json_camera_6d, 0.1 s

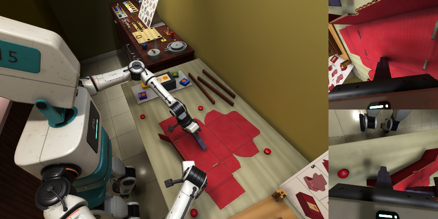R 93 322 823, -3 39 92, -5 -92 39, 0. L 208 198 953, 56 77 30, -33 -12 94, 0. Base. Camera 874, -11 -67 -74
{"right": {"position": [0.093, 0.322, 0.823], "rotation": [-0.998, 0.035, -0.043, -0.049, -0.920, 0.389], "gripper": 0.000}, "left": {"position": [0.208, 0.198, 0.953], "rotation": [-0.756, 0.628, -0.186, -0.332, -0.122, 0.936], "gripper": 0.000}, "base": [0.000, 0.000, 0.000]}

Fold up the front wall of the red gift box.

{"right": {"position": [0.099, 0.335, 0.818], "rotation": [-0.988, 0.091, -0.121, -0.132, -0.911, 0.390], "gripper": 0.000}, "left": {"position": [0.205, 0.208, 0.962], "rotation": [-0.764, 0.617, -0.191, -0.342, -0.135, 0.930], "gripper": 0.000}, "base": [0.000, 0.000, 0.000]}
